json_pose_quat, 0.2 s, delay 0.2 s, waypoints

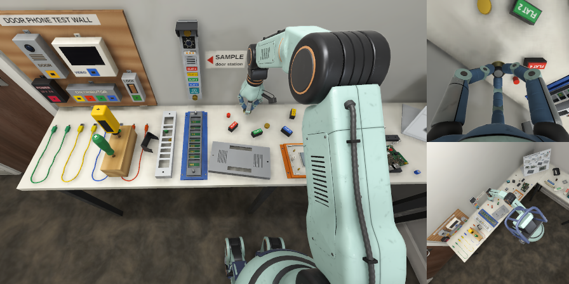R 587 54 62, 2 0 -100, -28 96 0, 16, tips 0 -15 146, 15 8 146, -14 8 146. Base. Camera 42 210 682, 52 -1 -85, -1 -100 0
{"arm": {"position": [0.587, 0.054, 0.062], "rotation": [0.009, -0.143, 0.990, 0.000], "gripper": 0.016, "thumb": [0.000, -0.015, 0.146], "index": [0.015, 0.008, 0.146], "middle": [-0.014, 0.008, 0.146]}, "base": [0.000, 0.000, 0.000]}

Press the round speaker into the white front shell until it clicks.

{"arm": {"position": [0.561, 0.014, 0.074], "rotation": [0.006, -0.137, 0.991, 0.001], "gripper": 0.002, "thumb": [0.000, -0.007, 0.142], "index": [0.005, 0.002, 0.140], "middle": [-0.003, 0.002, 0.140]}}
